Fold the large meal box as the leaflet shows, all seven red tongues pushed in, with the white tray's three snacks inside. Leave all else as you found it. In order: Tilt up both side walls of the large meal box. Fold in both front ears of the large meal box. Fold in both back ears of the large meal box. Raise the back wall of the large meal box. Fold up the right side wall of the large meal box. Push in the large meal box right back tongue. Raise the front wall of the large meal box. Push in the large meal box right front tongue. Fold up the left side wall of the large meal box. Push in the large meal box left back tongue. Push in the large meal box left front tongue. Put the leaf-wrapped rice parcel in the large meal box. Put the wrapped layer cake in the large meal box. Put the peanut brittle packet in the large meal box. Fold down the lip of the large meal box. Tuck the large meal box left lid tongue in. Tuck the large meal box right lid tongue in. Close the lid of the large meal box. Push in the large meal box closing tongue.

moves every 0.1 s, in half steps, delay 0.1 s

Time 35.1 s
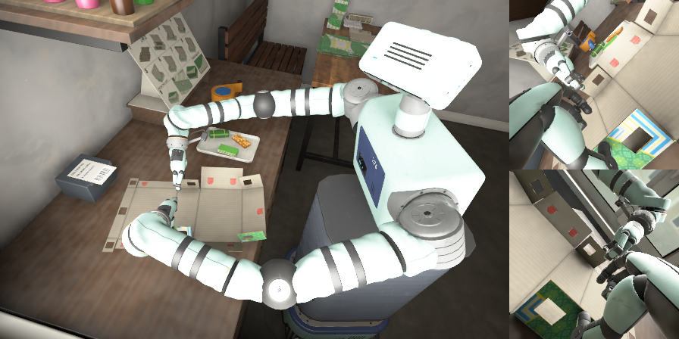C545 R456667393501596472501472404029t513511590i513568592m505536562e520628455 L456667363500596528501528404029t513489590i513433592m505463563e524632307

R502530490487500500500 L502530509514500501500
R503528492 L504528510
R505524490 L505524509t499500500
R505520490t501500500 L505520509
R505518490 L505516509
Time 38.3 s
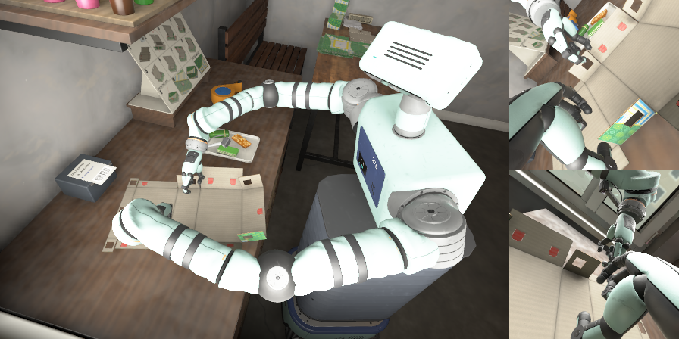C545 R470661386507595471455477414032t513508592i513571594m505536562e526624473 L455664354500600500501500400025t513487591i513435592m505463563e521624307

R537522484504532483500t499484509i501515508e497478505 L504522499t501497500i501505500
R537522484504532483500t502487504 L504510499i501505500
R535522486504530483500t501493500i500503499 Li500505500
R537520484504530483500t500497500 Lt500498500i500505500
R537522484507532483500 L503498500t500496500i500505500
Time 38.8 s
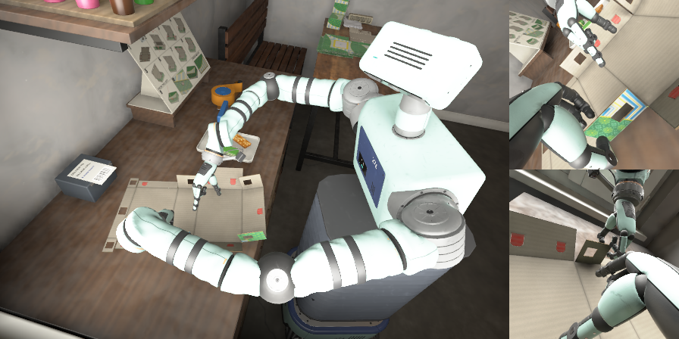C545 R479668381514595471429489430058t514491604i513587605m505536562e525619474 L455668354500600500501500400017t514483591i514443592m505463563e521625307

R535522486507532483500 Li501505500
R534520487505530485500 Lt501496500i501505500
R522510492502518490500 Lt501496500i501505500
Lt500496500i500505500
Lt500496500i500505500
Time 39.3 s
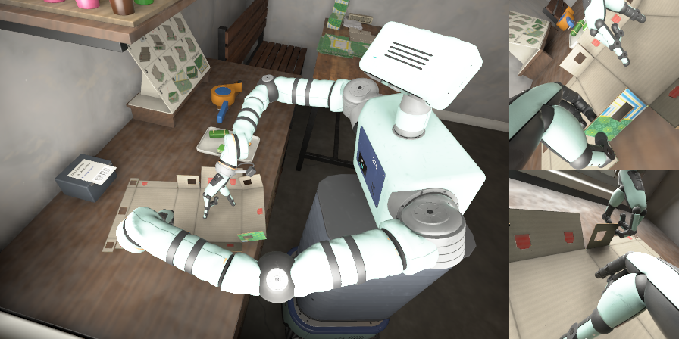C545 R486673378519594471414501448059t513490603i513585605m505536562e524620472 L455669354500600500501500400008t515477591i515450592m505463563e521625308

Lt500496500i500505500
Lt500496500i501505500
R502498499 Lt500496499
R502506499 Lt500496499i500503499
R503516500 Lt500496500
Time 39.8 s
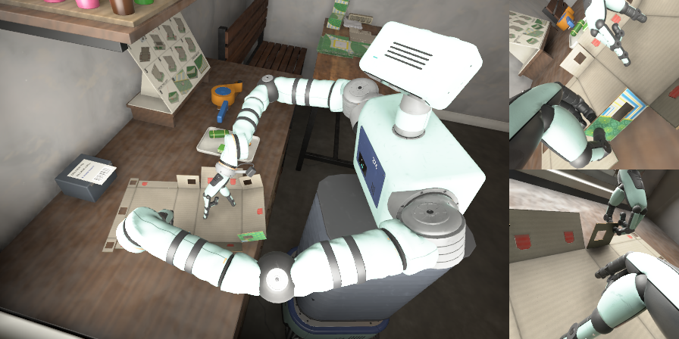C545 R486673378519594471415501448059t513490603i513585605m505536562e524621472 L455668354500600500501500400000t514471590i516457592m505463563e521625308

R503518500 Lt500496500
R503516500 L506494500t501497499i501504498
R503508500 L511488501498500504500t502490494i503511492m500500498
R503506500i500504499 L518482500499500508500t503483488i504517486m500500497
Ri500504499 L528476499500500513500t503481487i505518484
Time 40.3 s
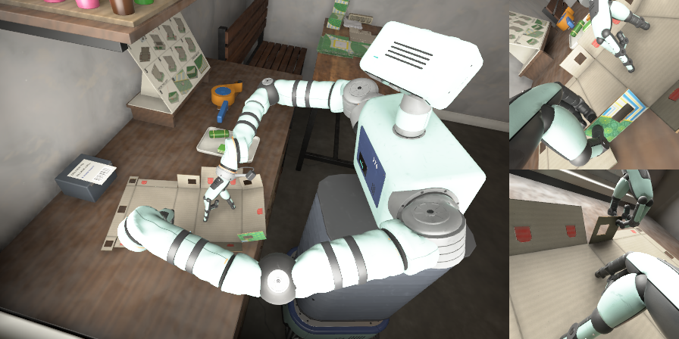C545 R486676378518594471414500448059t513490603i513586605m505536562e525623471 L456667354498600500501500400000t515468590i516458591m505463562e523627304

Ri499504498 L538474501502500517500t503480486i505519483m500500497
Ri499504498 L547476502500500518500
L552480502500500518500m500500498
Ri498503499 L552490502499500517500m500500498
L552498502500500516500
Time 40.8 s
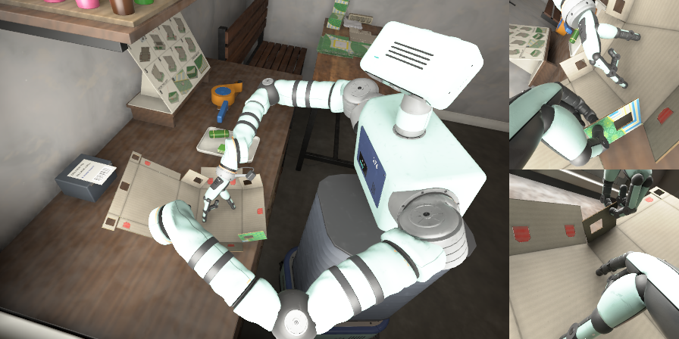C545 R486677378519594471415501448062t513489603i514590603m505536562e525623471 L467661354480598499502500400000t515468591i516459592m506463557e531631287

L554506504502502517500t503480485m500500498
Rt499501500 L551514504500502518500
Ri498500500 L547522502499500514500m500500498
L541524502499500511500
Ri498499500 L524518503m500500498
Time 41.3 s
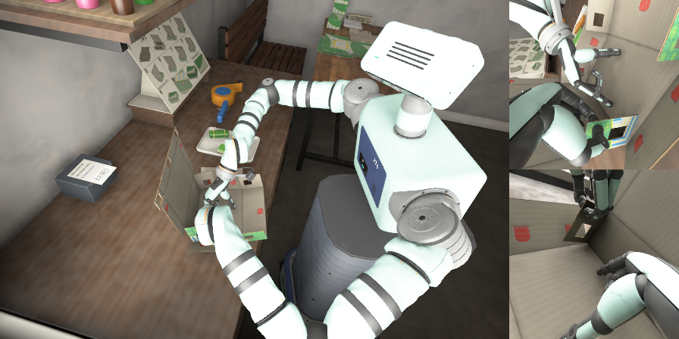C545 R486677378519594471415501448062t513489603i513591603m505536562e525623471 L480664355464593499502500400000t515468591i516459592m506463555e540638277

hold
Ri499498500 L500502500500500500500
hold
Rt499502500i499498501
Ri499497501
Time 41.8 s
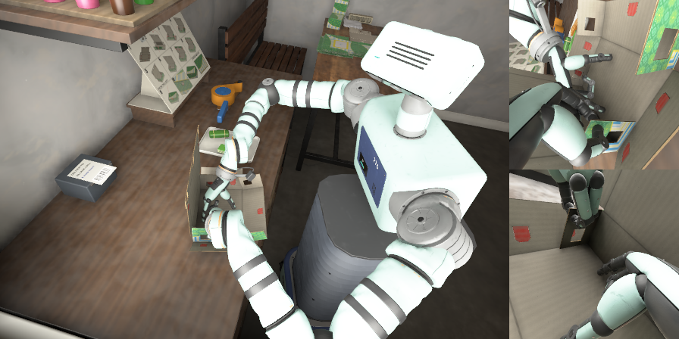C545 R486677378519594471415501448063t513488603i513591603m505536562e525623471 L482665355462592500502500400000t515468591i516458592m506463553e541638277

Rt499503500 L497500500
Rt499504500i499496501 L494496500
Rt499505500 L493496501
Rt499505501i499495501
Ri499494501 L497500500
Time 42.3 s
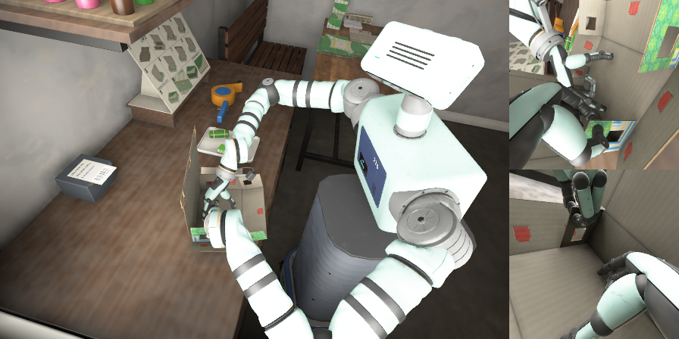C545 R486677378519594471415501448061t513490602i513591603m505536562e525623471 L481665355462593499502500400000t515468591i516459592m506463553e541638277

Ri499493502
Ri500491503
R501502502i500489503
R503468503496502498500i500488503
R504422507492502497500i499487503
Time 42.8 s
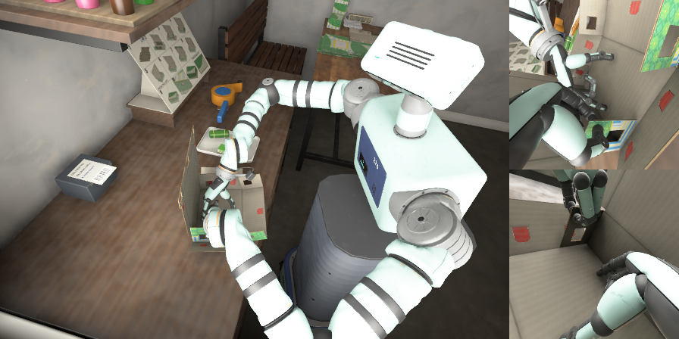C545 R486674378519593470414501449054t512493603i513582605m505536562e525622472 L481665355462593499502500400000t515468591i516459592m506463553e540638277

R502394517485504492500t500498500i500502500
R504394529478504487500t500496500i500509498
R504422557474504485500i500510498
R502460591473504487500
R501486608474506488500 L501498502
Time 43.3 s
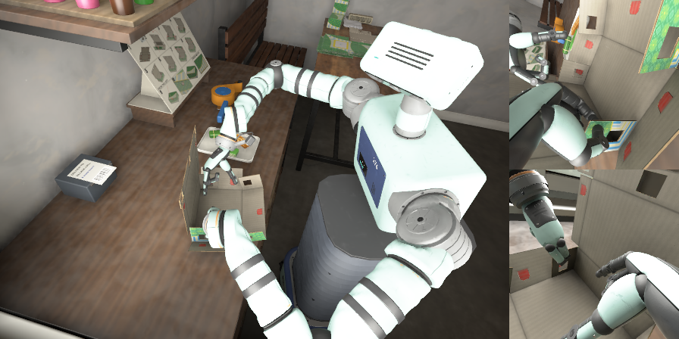C545 R487652390526583451412500452061t512489603i512589604m505536562e533612487 L480665355462593500501500400000t515468591i516459592m506463553e540638277

R500496613475506487500
R500500613475504487500
R502504612475504487500
R501524602474504485500
R500548589471504485500
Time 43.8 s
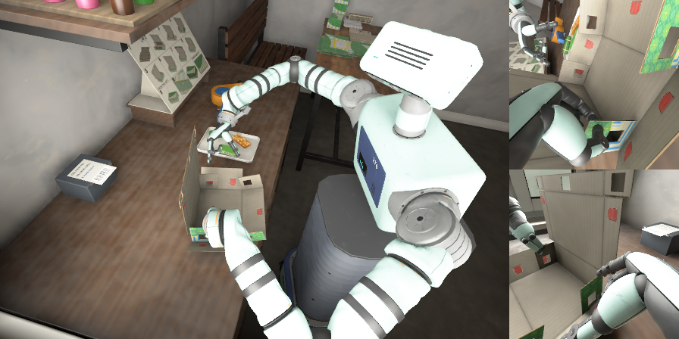C545 R487654420532566432410500457061t512489603i512589604m505536562e553618504 L480665355462593499502500400000t515468591i516459592m506463553e540638277

R501578560473506487500
R501598528475506487500e526614478
R501572510484504490500e516594473
R503528503
hold
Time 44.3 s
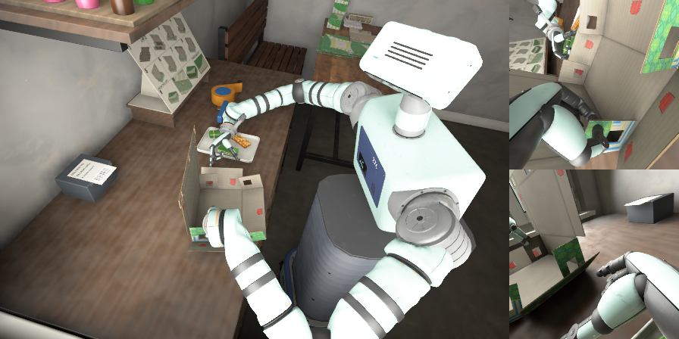C545 R487671428535550420408500460061t512489603i512589604m505536562e559638501 L480665355462593499502500400000t515468591i516459592m506463553e540638277

hold
R502498499
hold
hold
R499498498
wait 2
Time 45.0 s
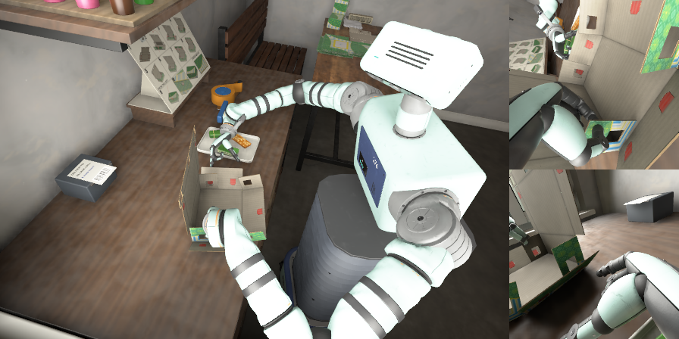C545 R487671428535550421408500460061t512489603i512589604m505536562e559638501 L480665355462593499502500400000t515468591i516459592m506463553e540638277

hold
R503498485
R505498469500502500500
R506498461
R505494456
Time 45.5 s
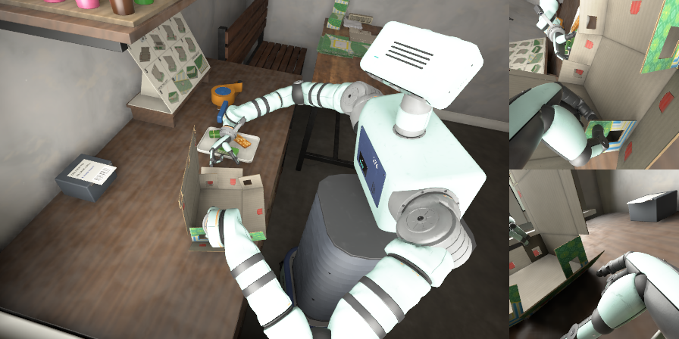C545 R487672423534550420408501461061t512489603i512589604m505536562e558639500 L480665355462593499502500400000t515468591i516459592m506463553e540638277

R503484455
R504476459
R503476466
R502484469i501500500
R502490475
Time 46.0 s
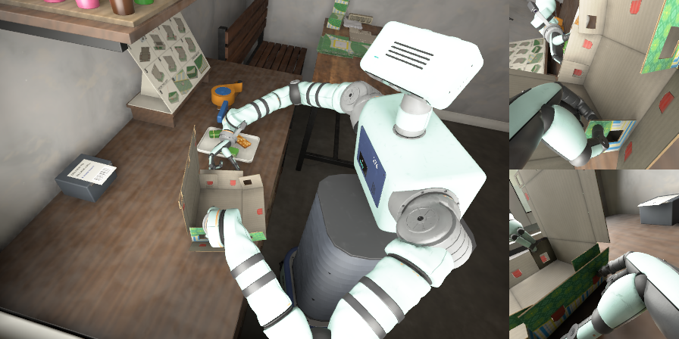C545 R487668412534550420408501461061t512489603i512589604m505536562e554637498 L480665355462593499502500400000t515468591i516459592m506463553e540638277

R503496482 Lt503479484i505518484m500499499
R502504490i501502499
R502510493
R502512493i501504499
R503510492
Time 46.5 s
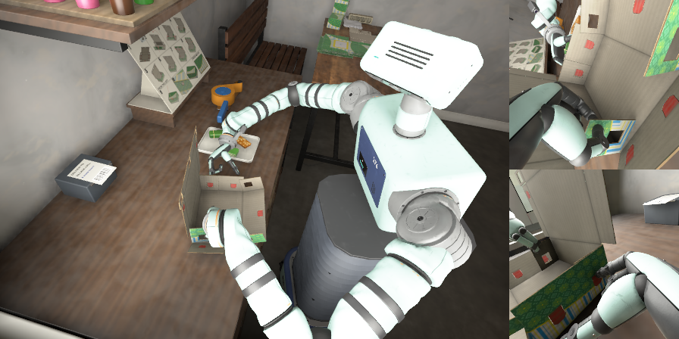C545 R487669409534550420408500461060t512489603i514587605m505536562e553639497 L480665355462593499502500400000t515468591i516458592m506462552e540638277

R502508490i500504498
R502506487
Ri498503499
hold
R503504495502498499500i497503498
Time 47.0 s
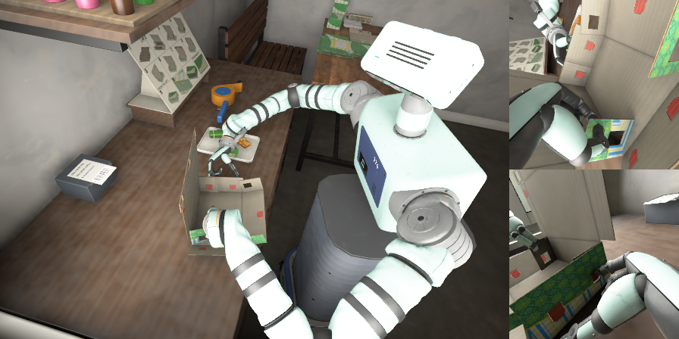C545 R487670408533550420407499462061t512489603i515590604m505536562e553640496 L480665355462593499502500400000t515469591i516458592m506462552e541638277

hold
Ri496501499
R503504492
R502502490i496500500
hold
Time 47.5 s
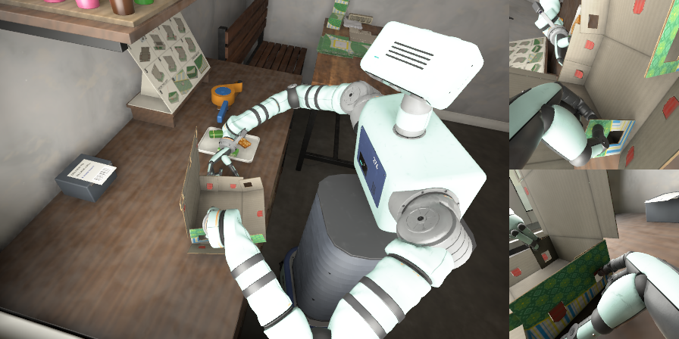C545 R487671407533550420408500462061t512489603i510590603m505536562e552640495 L480665355462593499502500400000t515468591i516458592m506462552e540638277

hold
Ri501500500
Ri502500500
Ri503500500 Lt502484488i504515488
R498490507 Lt500494497i501506497
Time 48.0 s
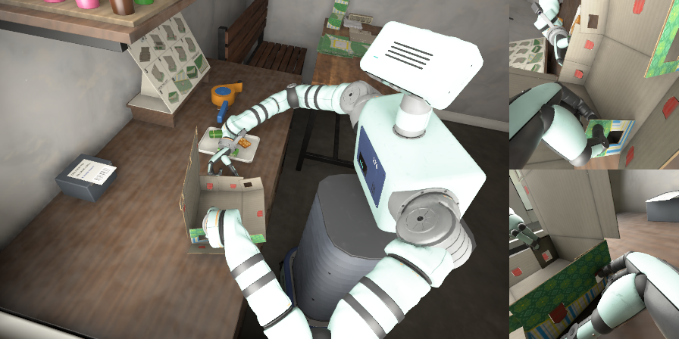C545 R487671407534550420408500461061t512489603i511589603m505536562e552640496 L480665355462593499502500400000t515468591i516458592m506462552e540638277

R493484519i503500500 Lt500501500i500499500
R489478530
R489470533501500502500 Lt500502500i499498501
R495450515514496507500i500500501e485450513 Lt500503500i499498501
R504432489525494513500e471420512 Lt500506500i499493500m500501502
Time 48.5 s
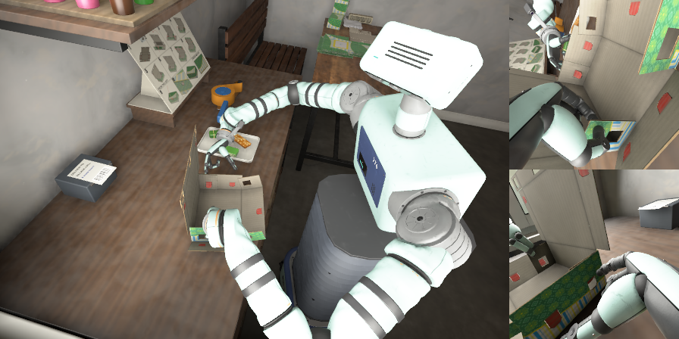C545 R485664414533554423408500460061t512489603i513590603m505536562e552633498 L480665355462593499502500400000t515471591i516456593m506462552e540638277

R508432472530494516500e466418503 Lt499510500i498487499m500503503
R509442461531492515500 L506494498t499511500i499486499m500500505
R507462444531492515500 L528474499t499506499i499490499m500500505
R505478432531494515500 L552454500500500497500t500501500m500500505
R506486424530494516500 L567460498501500486500t500499500i500499500m499500505
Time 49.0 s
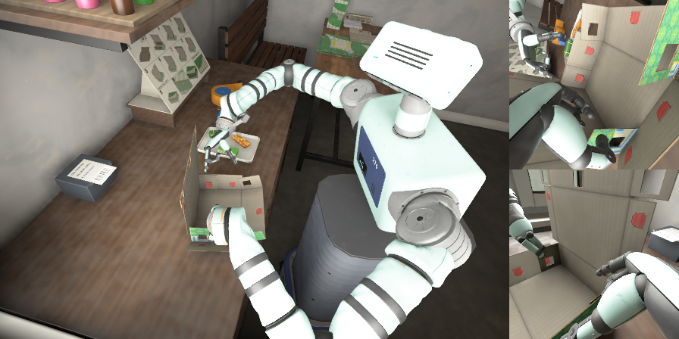C545 R486652402528578444411500454061t512489603i513589604m505536562e540615495 L486660355463593499502500400016t514481590i514441592m506463559e541635274

R506492421531492518500 L572474498500500476500
R506500424533492517500 L578488499501500467500
R507510431530494514500 L580496497501500465500m500500501
R504536441520496511500 L582498498500502463500
R504560452511498506500 L578500499501502465500
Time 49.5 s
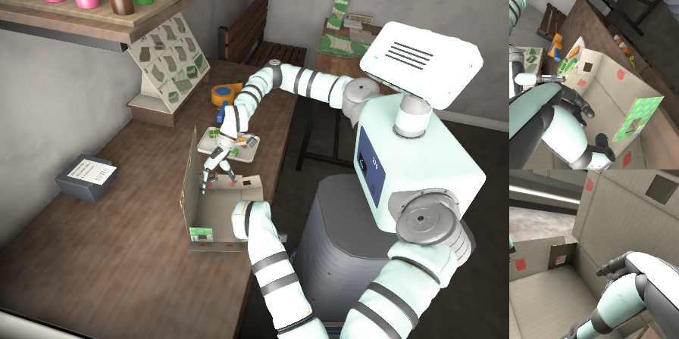C545 R486656383520593469414501449061t512489603i513589604m505536562e526612477 L508658354490599500502500400016t514480591i514441592m505463562e544628269

R503580466 L548500501502500477500
R501586480501500502500
R502564493
R503536500 L503496500
R503522500 L503496500
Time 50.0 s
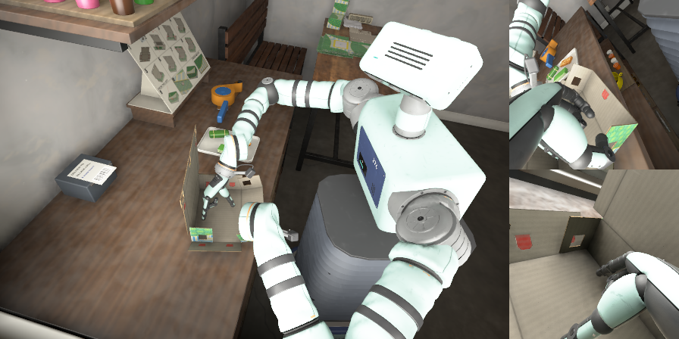C545 R486675377519594472414501448061t512489603i513589604m505536562e525623471 L514658354500600500502500400016t514480591i514441592m505463562e545627267

R503518500
R501510502
hold
hold
Ri499500500
hold
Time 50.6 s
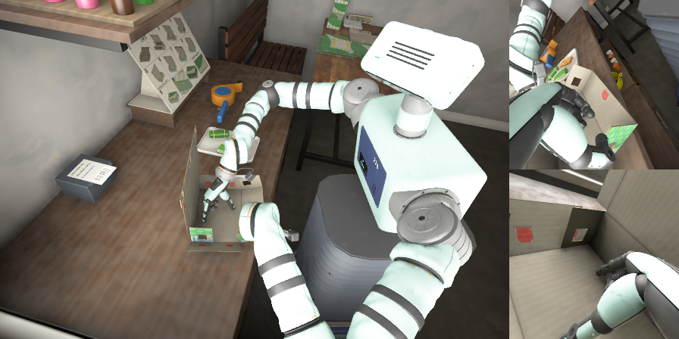C545 R486677377518594471414501448061t513489603i514589604m505536562e525625471 L514658354500600500502500400016t514480591i514441592m505463562e545627267

Rt500501500 L500498500
Ri498499500 L498498501
L498498501
hold
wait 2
Rt500502500 L500512500t500495500i500505500
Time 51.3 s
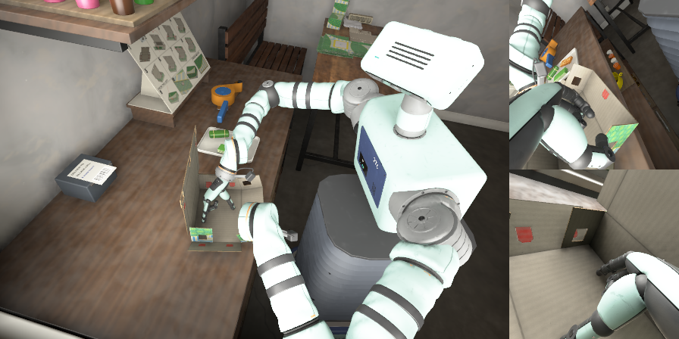C545 R486677377518594471415501448061t513489603i513590604m505536562e525625471 L514658354500600500502500400016t514480591i514441592m505463562e545627268

L499528498
L500530497i500505500
Ri498498500 L502522499i501505500
Rt500504500 L501510502i501505500
Rt500505501 L501502502t501498500i501506500
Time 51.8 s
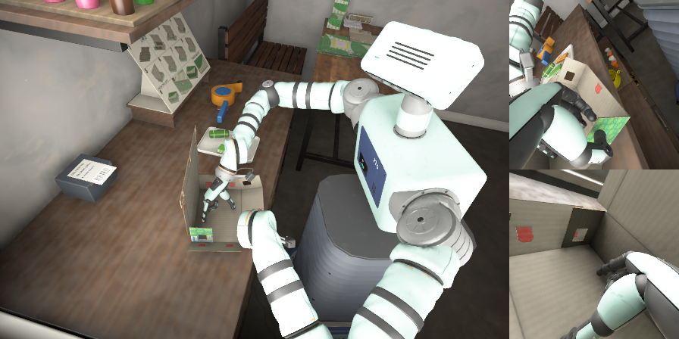C545 R486677377518594472415501448062t513489602i513590603m505536562e525625471 L514665354500600500502500400007t514475591i515449592m505463562e546631268

Rt500506502 Lt500497500i500506500
Rt500506502i498497501 Lt500497500i500506500
Ri498496501 Lt500497500i501506499
Ri498495501 Lt500496500
Rt499505500i498494501 Lt500496499
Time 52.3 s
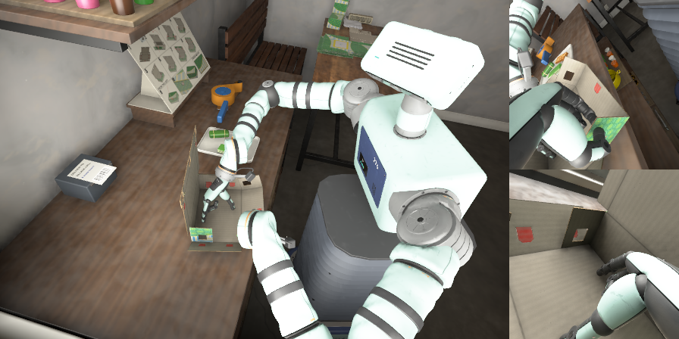C545 R486677377519594472415501448061t513490603i513590603m505536562e525625471 L514665354500600500502500400000t515471591i516457592m505463562e546632268

Rt499504500i498492502 Lt500496500
Ri499491502 Lt500497498i500504498
Rt499504501i499490503 L498496501t502489493i502511492m500500498
R503506503i499488503 L491492502t503483488i504517486m500500497
Ri499487503 L483488502t503481486i504518484
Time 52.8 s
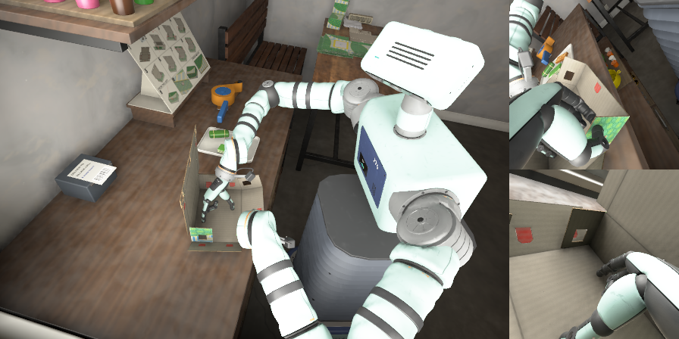C545 R486676377518594471415501448058t514491603i513588604m505536562e525625471 L513664354500600500502500400000t515468590i516458591m505463561e546631268

Ri499486503 L472484501t503480487i505519484m500500497
Rt498504501 L460484503
L456488504t503480486m500500497
Ri500488502 L456496504
L456502504
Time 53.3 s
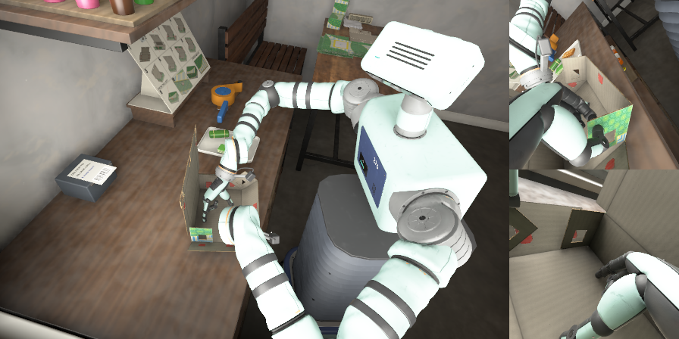C545 R486676377518594471414500448056t514492603i512585605m505536562e525625471 L502662355501600500501500400000t515469591i516459591m505463557e541630273

Rt498503500 L456508504m500500498
Rt498502500 L457516503
L463520503
L479514503t500479485m500500498
hold
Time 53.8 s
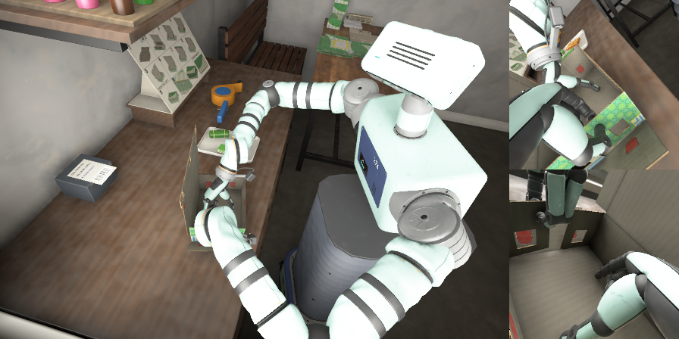C545 R486676377517594471414500448055t513493603i513584605m505536562e525625471 L492666355501600500501500400000t517469591i516460591m505462554e537632278

Ri500490502
hold
hold
hold
L500500500
hold
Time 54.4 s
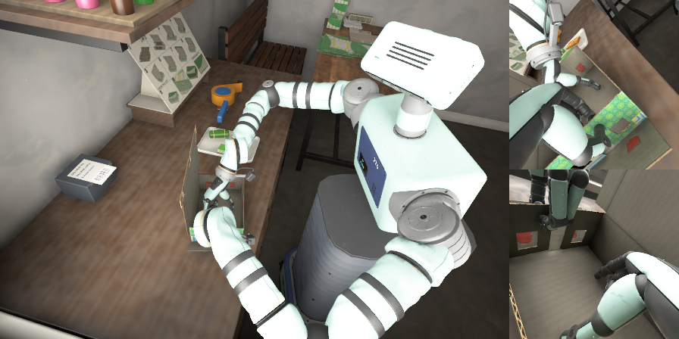C545 R486676377517594471414500448055t513493603i513584605m505536562e525625471 L492666355500600500501500400000t517469591i516459591m505463553e537632278

hold
hold
R504464505496500495500
R502422509491502492500
R502398514484504490500t500497500i500505499
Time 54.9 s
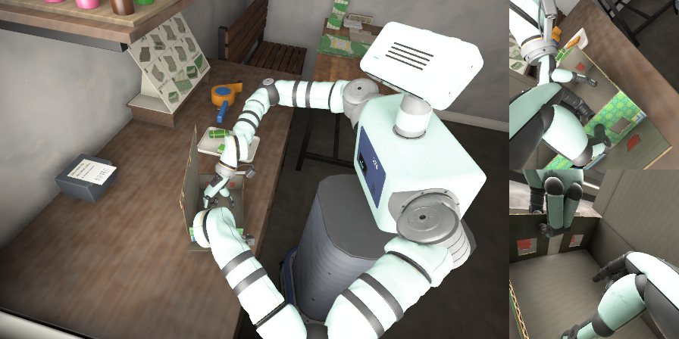C545 R485668378519593467414500449049t512494603i513575607m505536562e525621473 L492666355500600500501500400000t517469591i516459591m505463553e537632278

R508402525478504487500t501496500i500512497
R522428550474504485500t501496500i500513497
R536458575474506485500
R546482590474506485500
R550496594475504487500
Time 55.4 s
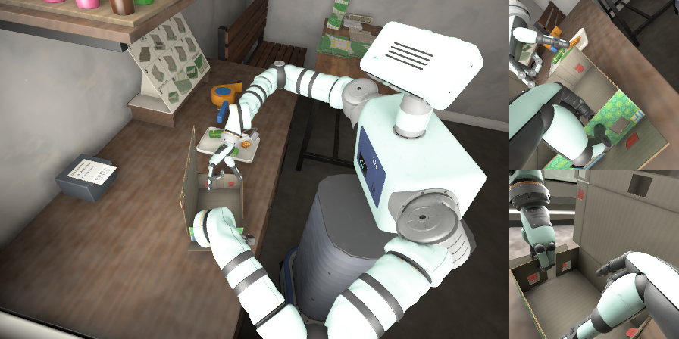C545 R493652393527580446411499454061t513489603i513589604m505536562e538614492 L492666355500600500501500400000t517469591i516459591m505463553e537632278

R550502594475504487500 L501500502
R549508590475504487500
R544528581473506487500
R536552564471506485500
R521578537473506484500
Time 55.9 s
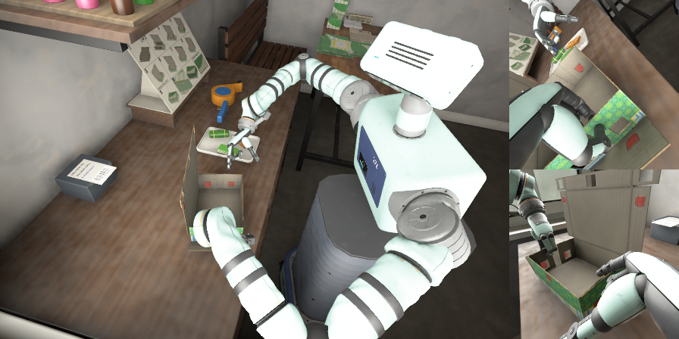C545 R505658415532561427409499459061t513489603i513589604m505536562e562618508 L492666355500600500501500400000t517469591i516459591m505463553e537632278

R508590512475504487500
R503558500486502493500
R503518497 Lt499479484m500500499
hold
hold
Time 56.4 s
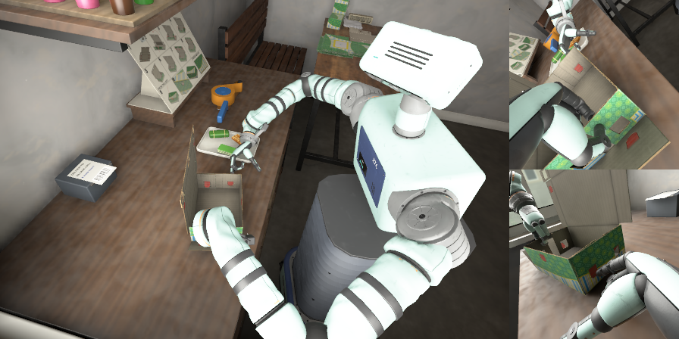C545 R506670416534550420408500461061t513489603i513589604m505536562e567632507 L492666356500600500501500400000t517469591i516459591m505462553e537632278

hold
hold
R492502491500498500500
R487504482500494500500
R492502475
